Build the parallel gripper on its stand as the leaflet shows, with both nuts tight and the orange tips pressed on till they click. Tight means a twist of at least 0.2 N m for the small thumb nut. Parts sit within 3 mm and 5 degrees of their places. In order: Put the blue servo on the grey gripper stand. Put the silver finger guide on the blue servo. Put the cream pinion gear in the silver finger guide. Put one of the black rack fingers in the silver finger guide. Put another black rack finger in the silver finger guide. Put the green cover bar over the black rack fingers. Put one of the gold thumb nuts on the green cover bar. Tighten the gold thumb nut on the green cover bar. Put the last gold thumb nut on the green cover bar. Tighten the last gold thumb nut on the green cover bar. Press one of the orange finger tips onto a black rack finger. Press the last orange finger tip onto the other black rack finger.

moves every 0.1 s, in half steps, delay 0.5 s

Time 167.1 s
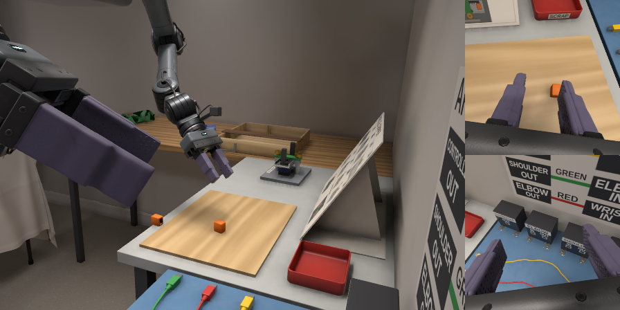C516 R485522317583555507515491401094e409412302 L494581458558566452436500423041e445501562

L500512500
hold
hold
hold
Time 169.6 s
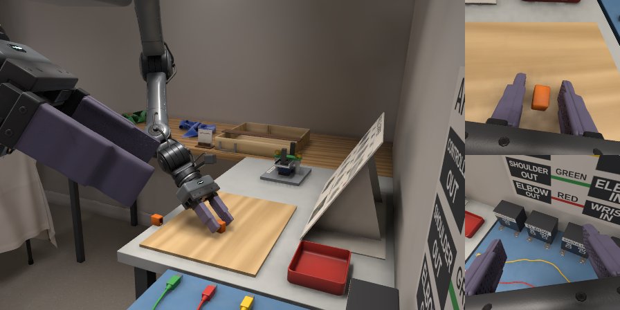C516 R485522317583555507515491401094e409412302 L498603451561562451437500422041e442514544

hold
hold
L500482500
L503466503
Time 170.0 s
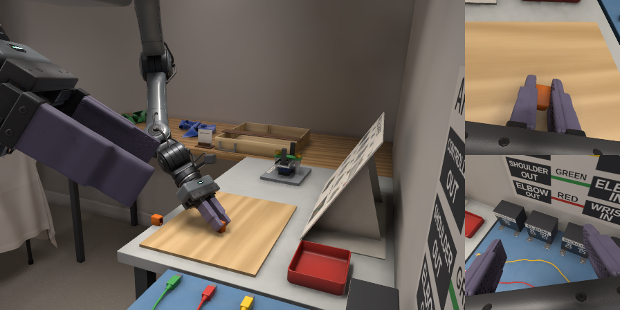C516 R485522317583555507515491401094e409412302 L498603451561562451437500422017e442514544

L513460524500498500500
L524458544
L536462570500496500500
L545468587500496500500
L549472593500496500500
L553472595500494500500
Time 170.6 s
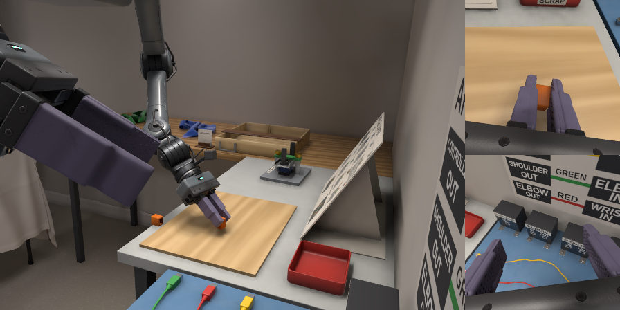C516 R485522317583555508515491401094e409412302 L499598452561562451437500422017e443512548

L551474594500492500500
L552476597501492498500
L550476596501494498500
L550476596500494500500
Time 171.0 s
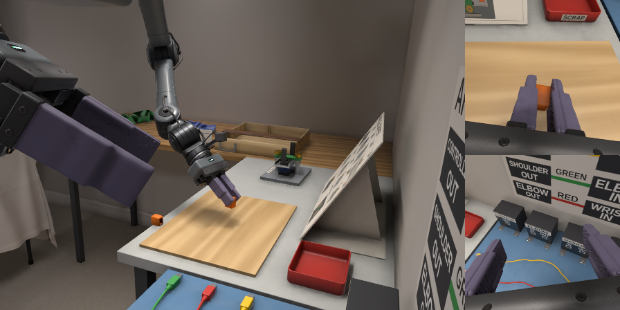C516 R485522317583555508515491401094e409412302 L509590471563562453440500420017e448501561

L552476597500492500500
L552478597500492500500
L550478596500492500500
L550476596500492500500
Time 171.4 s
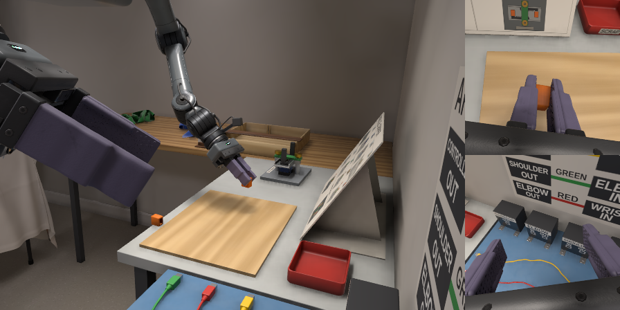C516 R485522317583555508515491401094e409412302 L520584492565562456444500417017e453488571

L551478599500492500500
L552478597500494500500
L550480596500494500500
L549482593500494500500
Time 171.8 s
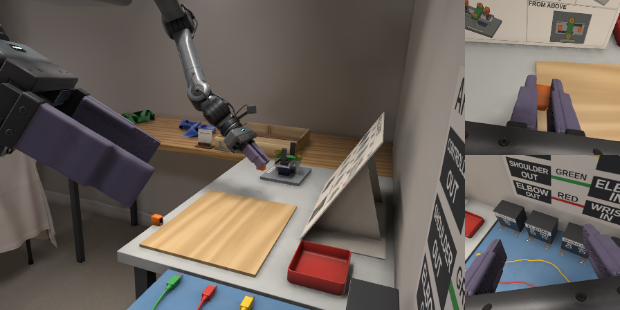C516 R485522317583555508515491401094e409412302 L531579513568562460449500414017e457476578

L544486585501496498500
L537492572503496499500
L526506548
L515516525500498500500
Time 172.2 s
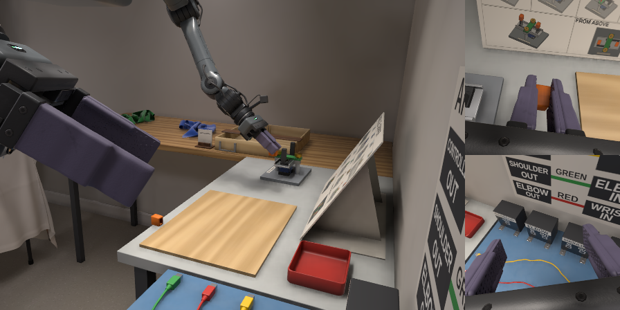C516 R485522317583555508515491401094e409412302 L543574535570562464454500411017e460467581

L505514509
hold
hold
L500500500
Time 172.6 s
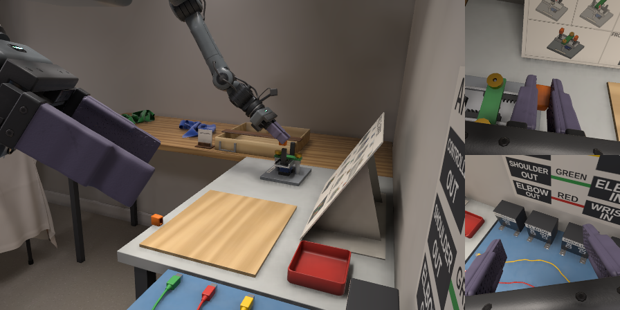C516 R485522317583555508515491401094e409412302 L551573550571562466456501410017e462465581

hold
L498504499498502499500
L497506501497504501500
L497506501
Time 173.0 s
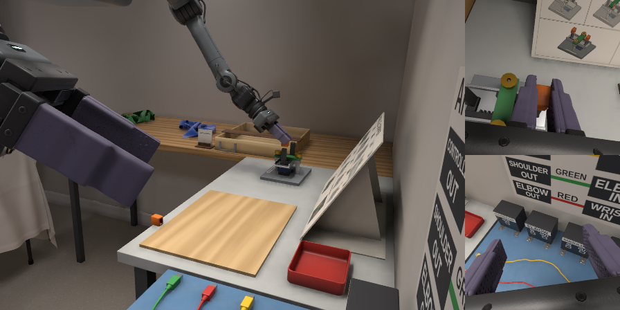C516 R485522317583555507515491401094e409412302 L552575552571562466457501410017e462467580

L499504502
L498506499
L500506500
L500508500
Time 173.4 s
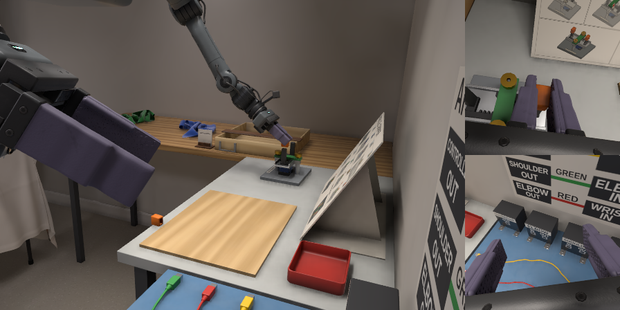C516 R485522317583555507515491401094e409412302 L551575552570562464455499411017e461468580

L500508500
L500506500
hold
hold
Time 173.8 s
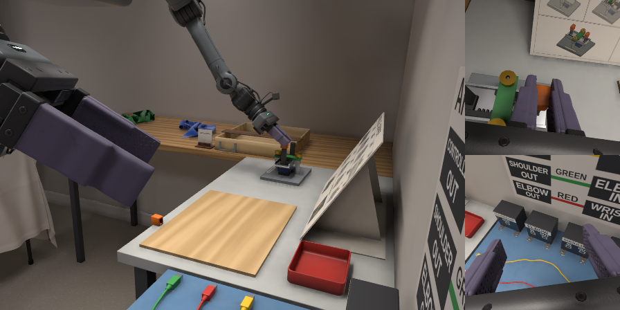C516 R485522317583555507515491401094e409412302 L551577552570562464455499411017e461469579

L500506500
L500512500
L498514499
L498514499
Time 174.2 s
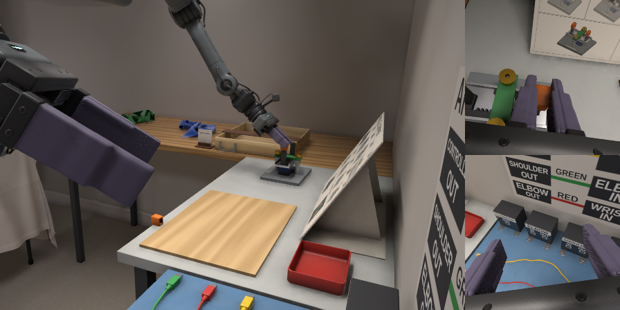C516 R485522317583555507515491401094e409412302 L551578552570562464455499411017e461470579

L500512500
L498510499
L498512499
L498514499
L498514499
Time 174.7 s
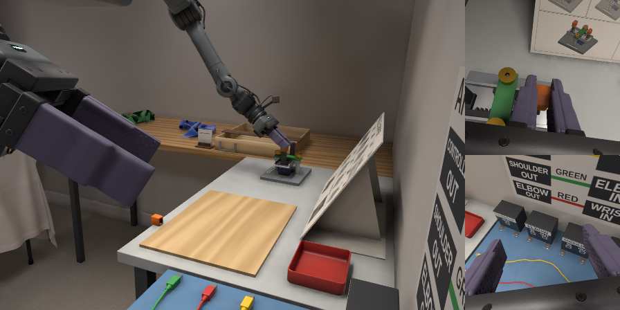C516 R485522317583555507515491401094e409412302 L551580552570561464455500411017e461473578

L500512500
hold
hold
L498506499
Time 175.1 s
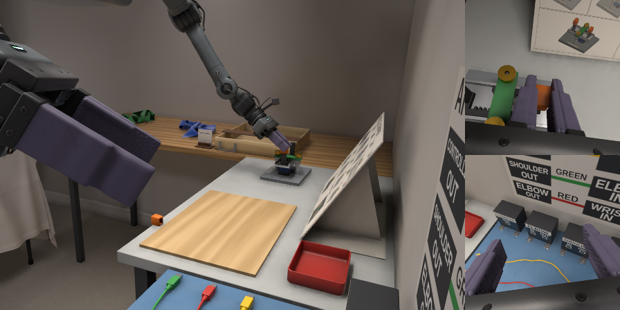C516 R485522317583555507515491401094e409412302 L551581552570561464455499411017e461474577

L498500499
L498498499
L498494499
hold
L502494501
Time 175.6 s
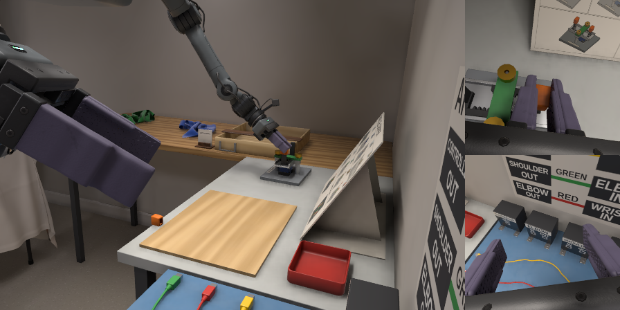C516 R485522317583555508515491401094e409412302 L551582552570561464455499411017e461475577

hold
hold
L502498501
L502502501
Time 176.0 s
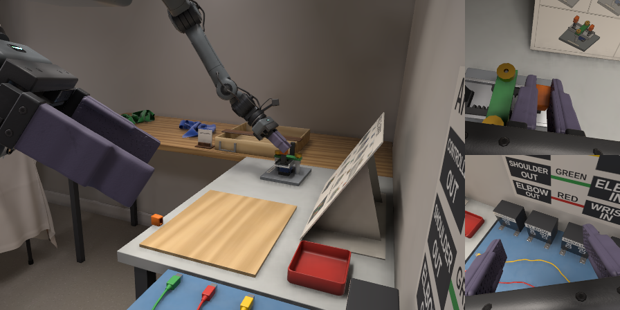C516 R485522317583555507515491401094e409412302 L551581552570562464455499411017e461474578

L502504501
L500504500500500500514
L498504499500500500513
hold
hold
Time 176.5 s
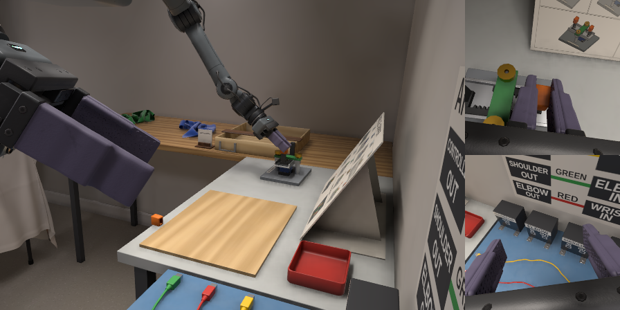C516 R485522317583555507515491401094e409412302 L551581552570562464455499411017e461474578

hold
hold
L497496501
L494478504
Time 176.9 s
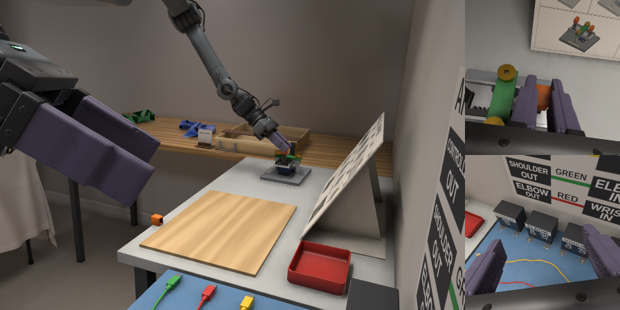C516 R485522317583555507515491401094e409412302 L551582552570561464455499411029e461474577

L487462505
L470458493
L453466474500500500509
L437484451
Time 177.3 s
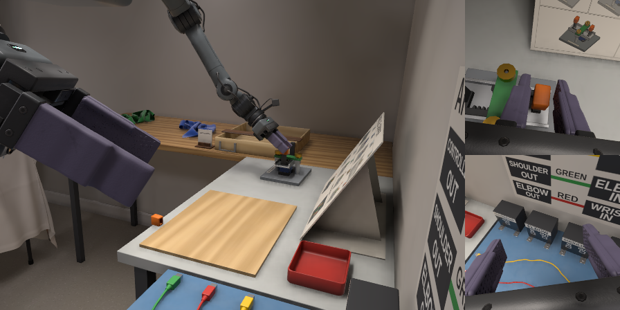C516 R485522317583555507515491401094e409412302 L551581552570562464455499411030e461474578

L426502437500502500510
L420512430
L423512429
L423514429
